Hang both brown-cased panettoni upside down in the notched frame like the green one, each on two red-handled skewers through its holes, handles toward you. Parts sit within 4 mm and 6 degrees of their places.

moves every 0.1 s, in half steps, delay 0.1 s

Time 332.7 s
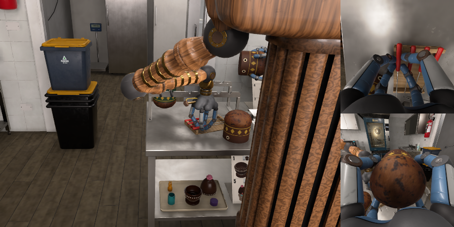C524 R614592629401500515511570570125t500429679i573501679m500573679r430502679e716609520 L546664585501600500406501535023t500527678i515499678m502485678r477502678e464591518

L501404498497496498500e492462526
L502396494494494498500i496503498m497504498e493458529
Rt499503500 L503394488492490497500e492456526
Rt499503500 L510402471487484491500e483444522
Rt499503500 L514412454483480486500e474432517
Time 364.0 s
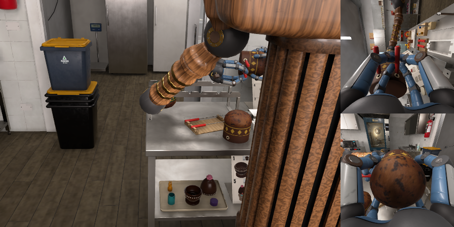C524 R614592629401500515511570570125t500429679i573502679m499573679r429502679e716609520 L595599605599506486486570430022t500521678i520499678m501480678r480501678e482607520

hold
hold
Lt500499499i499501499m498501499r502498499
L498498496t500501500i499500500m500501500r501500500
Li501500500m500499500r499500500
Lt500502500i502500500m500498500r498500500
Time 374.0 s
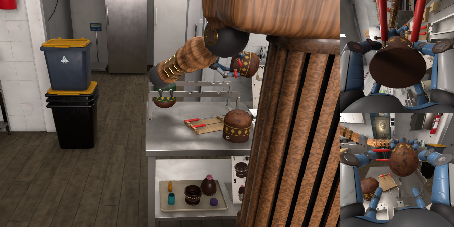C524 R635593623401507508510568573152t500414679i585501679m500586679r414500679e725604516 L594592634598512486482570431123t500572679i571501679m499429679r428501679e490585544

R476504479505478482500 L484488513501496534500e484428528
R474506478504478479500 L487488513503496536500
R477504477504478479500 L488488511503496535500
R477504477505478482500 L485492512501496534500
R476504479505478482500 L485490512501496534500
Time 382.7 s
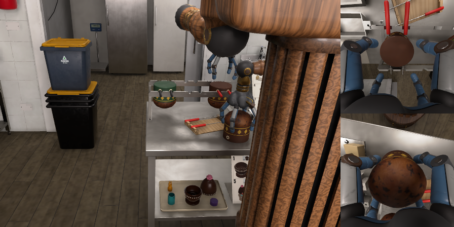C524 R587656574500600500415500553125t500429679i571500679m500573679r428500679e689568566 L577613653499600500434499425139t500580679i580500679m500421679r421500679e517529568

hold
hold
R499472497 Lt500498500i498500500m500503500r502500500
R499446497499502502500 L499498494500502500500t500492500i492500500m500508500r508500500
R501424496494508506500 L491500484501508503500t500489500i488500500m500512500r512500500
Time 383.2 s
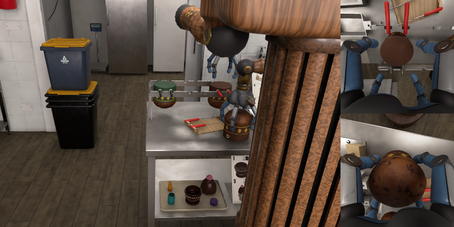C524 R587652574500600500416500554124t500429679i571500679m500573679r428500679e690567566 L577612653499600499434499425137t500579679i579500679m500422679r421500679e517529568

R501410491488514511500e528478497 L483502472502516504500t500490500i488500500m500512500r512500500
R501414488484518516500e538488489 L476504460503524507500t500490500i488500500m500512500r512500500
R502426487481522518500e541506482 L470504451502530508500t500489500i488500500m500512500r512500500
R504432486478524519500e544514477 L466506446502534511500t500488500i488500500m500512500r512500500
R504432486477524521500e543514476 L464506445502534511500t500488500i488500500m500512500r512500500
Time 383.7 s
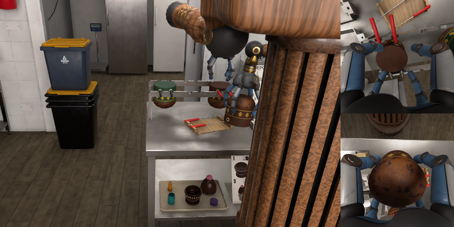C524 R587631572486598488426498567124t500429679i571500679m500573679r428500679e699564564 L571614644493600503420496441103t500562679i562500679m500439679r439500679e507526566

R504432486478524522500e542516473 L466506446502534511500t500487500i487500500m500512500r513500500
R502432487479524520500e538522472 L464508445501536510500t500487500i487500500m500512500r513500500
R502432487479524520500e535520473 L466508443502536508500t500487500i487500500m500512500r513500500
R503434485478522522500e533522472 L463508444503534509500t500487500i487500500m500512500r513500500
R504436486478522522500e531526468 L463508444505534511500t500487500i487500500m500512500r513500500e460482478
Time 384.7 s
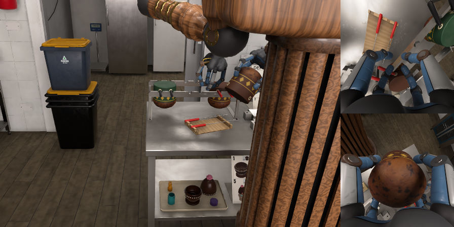C524 R589598568440574469463509592125t500429679i571500679m499573679r428500679e719576547 L551618615483596522402482503037t500528679i530500679m500472679r471500679e479515553

R522480543478524522500e514544461 L461522443507534507500t500499500i499500500m500501500r501500500
R526490551479524520500e507542464 L464536445507532507500t500497499i495500498m500505498r505500498
R527494557479524520500e502542465 L469564453504526505500t500502501i501500501m500499501r498500501
R528494559479524520500i491501499m502489499e498540467 L474588466503520502500i501500501
R528496559479524520500e496538471 L479598484503512502500m500498502
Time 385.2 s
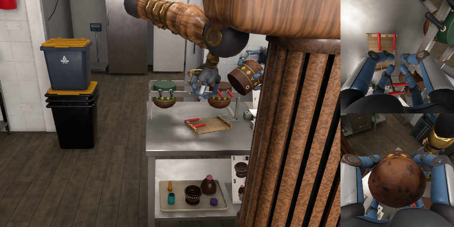C524 R595594582421554471482524595125t500429679i571500679m499573679r427500679e723587536 L542631602485593532408475530031t500525678i525500678m500475677r476500678e467516544

R528496559481524521500e493536474 L483596501502506501500
R528496559481524521500e491534477 L486586517502504501500
R527496557479524520500e490532479 L488574528
R527494557479526520500e487530479 L492554526
R527494557479526520500e485530483 L493536517501500498500
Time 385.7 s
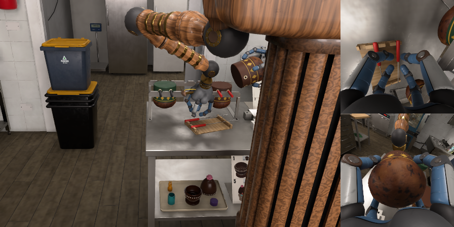C524 R602593600407532483497541591125t500429679i571500679m499573679r427500679e722597528 L537655606486593534410473534034t500527679i526500679m500473679r474500679e467532545

R526494555481524521500e483528486 L497516508
R526496555481524521500e482526488
R524494557479524520500e482524488
R523496556479524520500e482522491
R522494553482524519500
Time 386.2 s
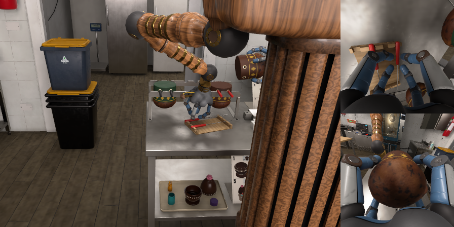C524 R609591618401512500507560580125t500429678i571501679m499574679r427500679e718605523 L537658608486593535410474534034t500527679i526500679m500473679r474500679e467536546

R521494548484522516500
R516494534487516513500
R510494521492512509500
R503496507
R500496500499502502500
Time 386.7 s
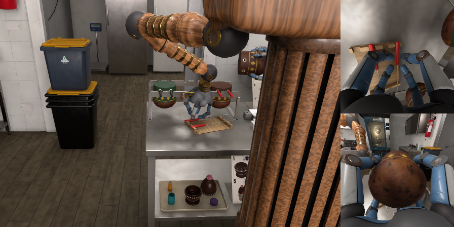C524 R613591629401501515511570570125t500430678i571501679m499574679r428501679e715609520 L537658608486593535410474534034t500527679i526500679m500473679r474500679e467536546

hold
hold
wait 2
R499496494
hold
hold
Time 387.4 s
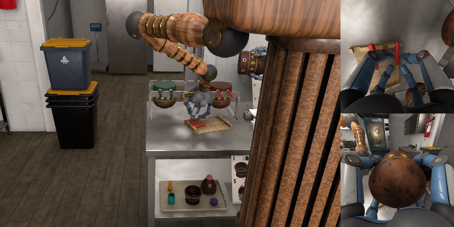C524 R613591629401500515511571570125t500430678i571501679m499574679r428501679e715610520 L537658608486593535410474534034t500527679i526500679m500473679r474500679e467536546

hold
L496512502
L494528508500498500500
Rt499505500m503487499r512500499 L493532510
L494528508
L498524506
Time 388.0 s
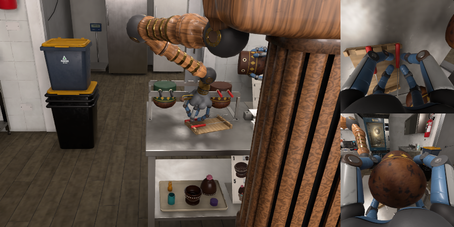C524 R613591629401501515511571570125t500430678i571501679m499574679r428501679e715610520 L536663610486593534410474534034t500527679i526500679m500473679r474500679e468540546

L498520506
L496510502
Li504500501
R499496497 L497502498i505500502
Li506501502
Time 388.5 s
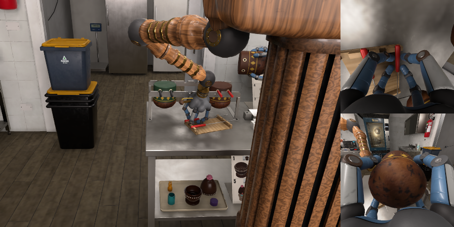C524 R613590629401500515511571570125t500430679i571501679m500574679r428501679e715610520 L536667611486593534410474534034t500527679i523499677m500473679r474500679e469543546

hold
L498502499497500498500i507501503
L497502501492500497500i508501503
L499502502491502496500i508501503
L500500500492502494500i507501502
Lm501499500
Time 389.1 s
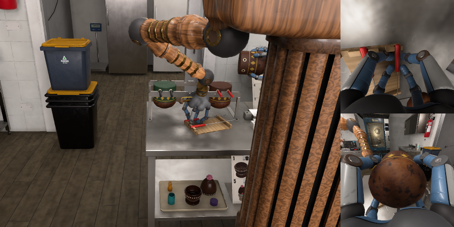C524 R613590629401500515511571570125t500430679i571501679m500574679r428501679e715610520 L536668612488595528409478536033t500527679i526500679m500474679r474500679e470542547

Li506500502m500499500
L499500497500500500500
hold
Lt500497500i500500501m500502500r502500500
Lt500495500i496500500m500505500r504500500
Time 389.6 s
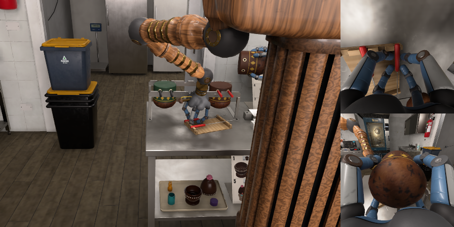C524 R613590629401500515511571570125t500430679i571501679m500574679r428501679e715610520 L536668612489596527409479536034t500527679i528500679m500473679r474500679e470542547

L498500496t500495500i495500500
Lt500495500i495500500m500505500r505500500
Lt500495500i495500500m500505500r505500500
Lt500501500i495500500m500501500r505500500
Lt500497498i497500498m500504498r503500498
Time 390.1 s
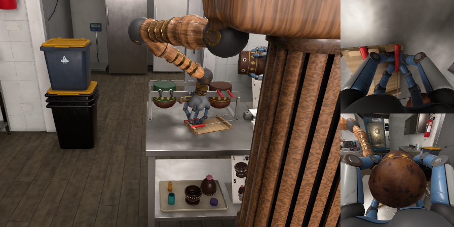C524 R613590629401500515511571570125t500430679i571501679m500574679r428501679e715610520 L536668612489596527409479536023t500521680i523500679m500478680r478500679e470542547

Lt500495497i494500496m500507496r505500496
L501496496i495500497m499506497
L501476491i496501498r504499498e501480503
L502454479i496502498
Ri491502499m501487499r512499499 L502442453i496503498r503498499
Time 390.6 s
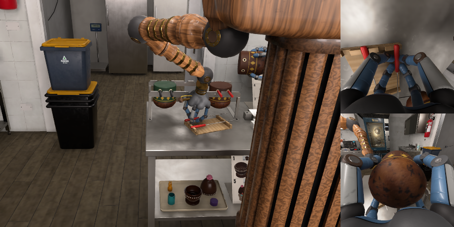C524 R613591629401500515511571570125t500430679i571501679m500574679r428501679e715610520 L536665611489596527409479536020t500520679i521499678m501480678r480501678e469540547

L503442427t500497499m498504498
L502442415t500497498
Re496498507 L503440413498500499500e476458479
L506428427494496498500i496503498m498505498r503497498e481444482
L506416444489490495500e483438482
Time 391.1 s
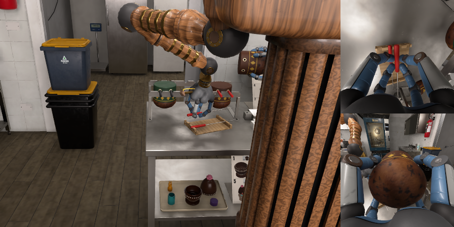C524 R613590629401500515511571570125t500430679i571501679m499574679r428500679e715610520 L537648591490596527409480535021t500520678i521499678m501480678r480501678e461529540

L513422451481484489500
L521436451477480484500
L524448449476478482500
L524454449474478481500
L527456448474478481500i496504498m497505497r503497499
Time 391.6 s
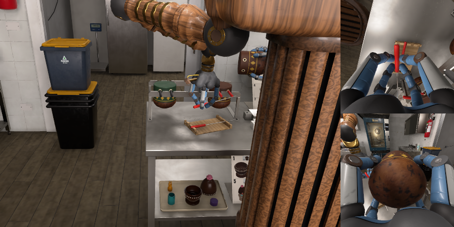C524 R613590629401500515511571570125t500430679i571501679m499574679r428500679e714609520 L542630576499600509402497521021t500520678i521499678m501480679r480500678e456517534

L529456450474478481500e478502478
L526456450474478481500e479506477
Rt499505499i491500499m502488499r512501499 L527456448476478479500e477512473
L527456448476478479500
L526454450476478479500
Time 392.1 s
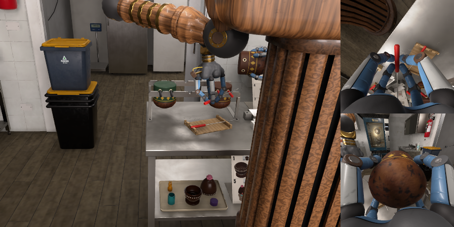C524 R613590629401501515511571570125t500430679i571501679m499574679r428501679e715610520 L550618562518598489402518499021t500520678i521500678m501480678r480500678e449517527

Rt499505500m502487499r512500499 L527454456476478479500
Rt499505500 L530452462477478477500
Rt499505500 L535448473479478474500e478530471
Re499494504 L538444482482478473500
L540442491484478473500
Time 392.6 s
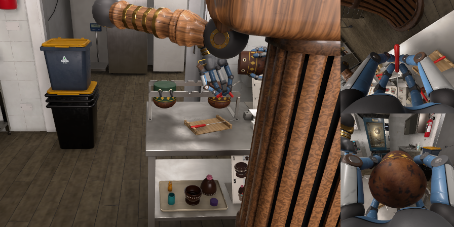C524 R613591629401501515511571570125t500430679i571501679m500574679r428501679e715610520 L560605552541588476410535474021t500520678i521500678m501480678r480500678e443522518

L539440495486476471500
L540440498486476471500
L540440501487478472500
L545448504488478471500e491548482
Re499498504 L549458506488478471500m496505498e496548488
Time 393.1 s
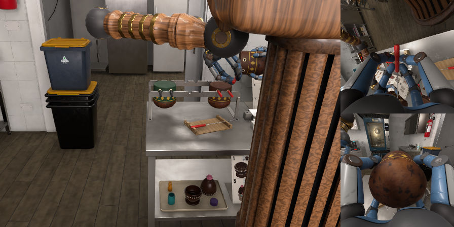C524 R613590629401500515511571570125t500430679i571501679m500574679r428501679e715609520 L572588551566572478429550451021t500520678i521500678m501480678r480500678e438531510

L549474509492480473500e502552497
L552486513492480476500
L544492513494484479500
L531500508497490486500
L517502504500494493500
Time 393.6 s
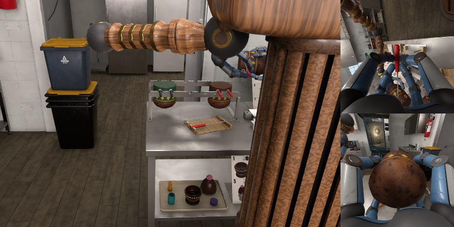C524 R613590629401501515511571570125t500430679i571501679m500574679r428501679e715609520 L585582555583554485450559436021t500520678i521499678m500480678r480501678e438543509

L506500499
hold
hold
hold
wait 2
L502498497
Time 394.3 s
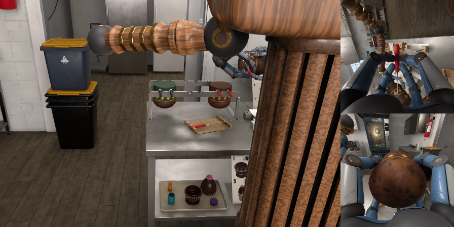C524 R613590629401501515511571570125t500430679i571501679m500574679r428501679e715609520 L586582556584553487452560436021t500520678i521499678m500480678r480501678e438545509

hold
L501500498
hold
hold
L502500508503500499500
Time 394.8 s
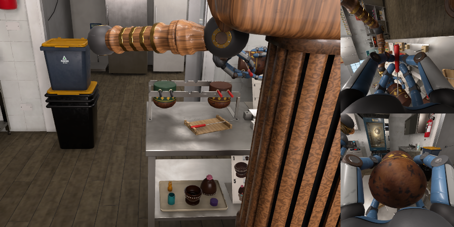C524 R613590629401501515511571570125t500430679i571501679m500574679r428501679e715609520 L586583556584553487452560436021t500520678i521499678m500480678r480501678e439546510

L502502518504500498500
Ri491501499r512499499 L504502522e512506518
L504500522
L506498523
L506498531502500501500
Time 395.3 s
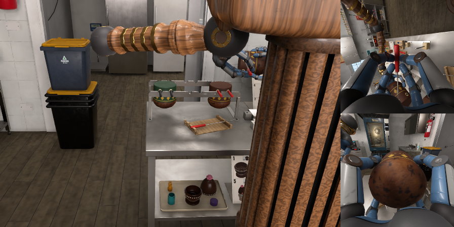C524 R613590629401501515511571570125t500430679i571501679m500574679r428501679e715609520 L587583561584552487453561437021t500520678i521499678m500480678r480501678e440547512

L508498546
L511498563e531508544
L516498578e538504554
L516498585e543506558
L515498589e548506558
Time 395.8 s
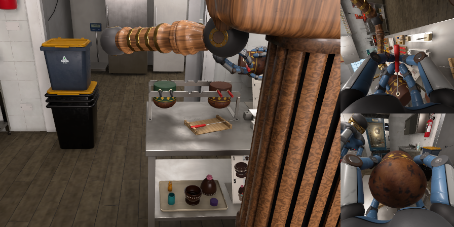C524 R613591629401501515511571570125t500430679i571501679m500574679r428501679e715609520 L590583579584552487452561437021t500520678i521499678m500480678r480501678e447548522

L516498588e550504558
L515498582e549506552
L513498574e545506544
L510498557e539500538
L506498538
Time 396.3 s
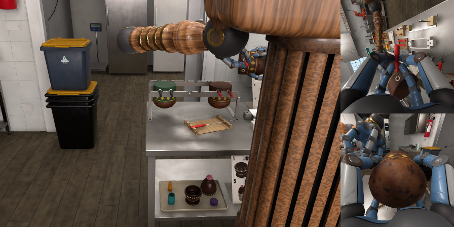C524 R613590629401501515511571570125t500430679i571501679m500574679r428501679e715609520 L594583602584552487452561437021t500520678i521499678m500480678r480501678e459549536

L502498518
hold
hold
hold
hold
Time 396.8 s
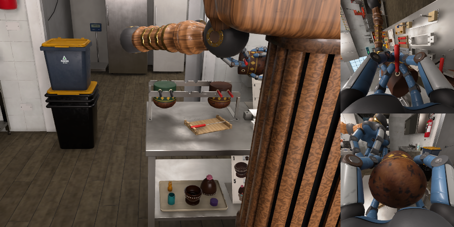C524 R613590629401500515511571570125t500430679i571501679m500574679r428501679e715609520 L594583606584553488452561437021t500520678i521499678m500480678r480501678e462549539

hold
Lt500498499i498502499m498502499r502498499
Lt500501500i499500500m500501500r501500500
Li501500500m500499500r499500500
Lt500502500i502500500m500498500r498500500
Lt500502500i503501500m499497500r497499500
Lt500503500i503501500m499497500r496499500
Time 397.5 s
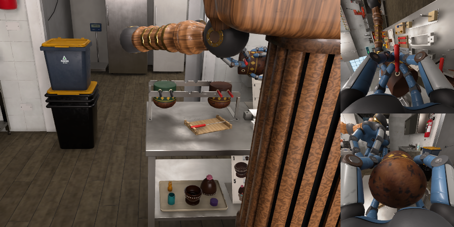C524 R613590629401500515511571570125t500430679i571501679m500574679r428501679e715609520 L594583606584553488452561437024t500522679i522499678m501478679r478501678e462549539

Lt500504500i504501500m500496500r496499500
Lt500502500i502500500m500497500
Lt500502500
Li501500500m500498500
L489492498t500501500
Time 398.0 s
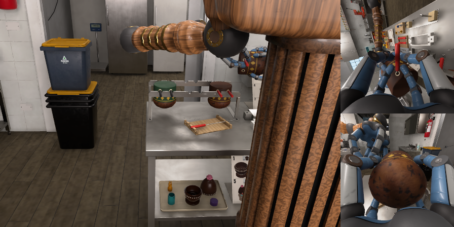C524 R613590629401501515511571570125t500430679i571501679m500574679r428501679e715609520 L594583606584553488452561437032t500526679i526500678m500474679r474500678e462549539

L470480502t500501500r499500500
L448470506502502501500e487486491
L432466508503504502500i501500501r499500501e483478489
L420472509506508506500e485476490
L408484511510516514500e492470497
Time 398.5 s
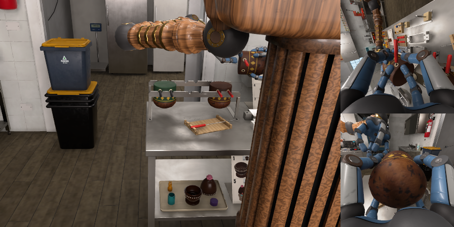C524 R613590629401501515511570570125t500430679i571501679m500574679r428501679e715609520 L581577608583554487450562439034t500527679i527500679m500473678r473500679e458546536

L414500510514522519500e501470506
L431516502516524523500e508470513
L452530492517524526500e510470514
L471540483517526526500e513474516
L480546479516526523500e515478517
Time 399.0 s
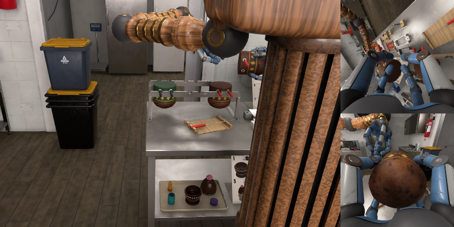C524 R613591629401501515511571570125t500430679i571501679m500574679r428501679e715609520 L562582609568571481429557460034t500527679i527500679m500473678r473500679e456538535

L483548479516524523500
L483548479517524526500
L483548479517524526500
L484548477516524523500
L484548477516524523500e511480512
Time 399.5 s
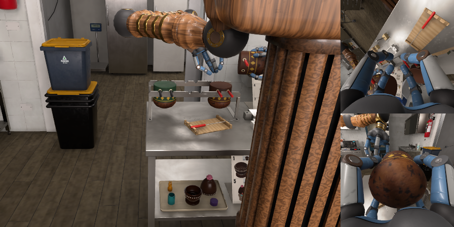C524 R613590629401501515511571570125t500430679i571501679m500574679r428501679e715610520 L556594604548585479412545484034t500527679i527500679m500473679r473500679e457533537

L484546477518524524500
L481546478518524524500
L481548478516524523500
Rt499504500m501487500r513500499 L481548478516524523500e512482511
L482552476518524524500
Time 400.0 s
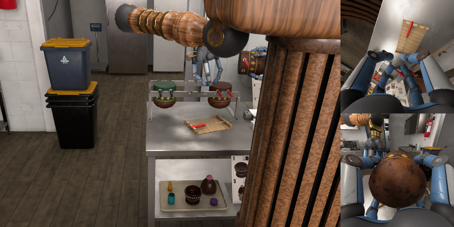C524 R613590629401501515511571570125t500430679i571501679m500574679r428501679e715609520 L550610598522597485404524514034t500527679i527500679m500473679r473500679e458529538

L482558476518524524500
Rm502486500 L481570475516522520500
Rt499504499m502486499 L477586473513516513500e502526504
Rt499504499e493490503 L478596478511512509500e500536500
Rt499504499 L483598486508508506500e503550502
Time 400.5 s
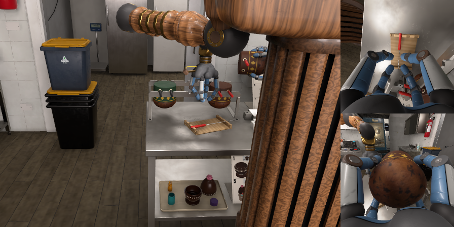C524 R613590629401500515511570570125t500430679i571501679m500575679r428501679e715609520 L544631593503600497406503535034t500527679i527500679m500473678r473500679e459529539

Rt499505500i491501500m501487499r512500499 L490596493505504503500e507554504
L493586503e515552510
Rt499504500 L498570506
Rt499504500 L498550506
L501528503503500499500
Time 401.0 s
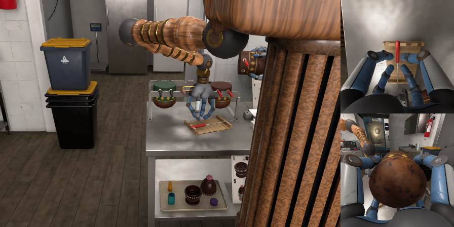C524 R613591629401501515511571570125t500430679i571501679m500575679r428501679e715610520 L542655593500600499407501538034t500527679i527500679m500473679r473500679e461542540

L500510500
Rt499504499 L499500497
Rt499504499
Rt499504499
Rt499504500 L501508496
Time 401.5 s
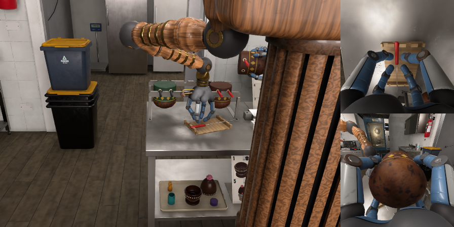C524 R613590629401501515511571570125t500430678i571501679m500575679r428501679e715610520 L542657594500600500407500538034t500527679i527500679m500473678r473500679e462545540

Rt499504500 L500526493
Rt499504500 L500538493
Rt499504500 L499538494e514522507
L499528497
L500518500
